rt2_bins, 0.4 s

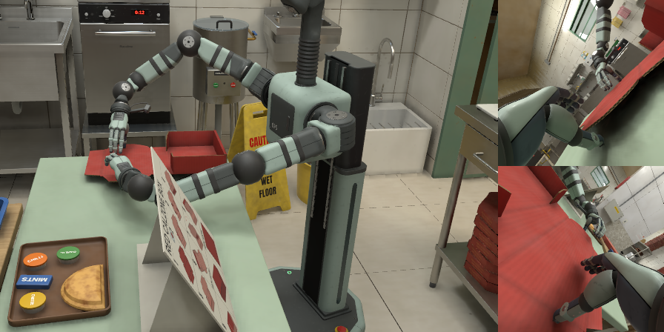R 571 -265 878, 12 23 -97, 41 88 25, 81, tips 13 -11 103, 18 89 104, 3 89 105, -10 91 102. L 639 -39 902, 8 -71 -70, -8 69 -72, 64, tips 12 -1 105, 18 -77 105, 3 -78 105, -11 -78 102. Base. Camera 999 1440 1674, -42 -79 -44, -89 45 5

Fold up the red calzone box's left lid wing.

0 129 130 124 100 141 127 0 129 128 127 128 128 128 128 128 128 128 128 128 125 120 127 128 128 128 61 128 128 128 128 129 128 128 129 128 128 129 128 128 128 128
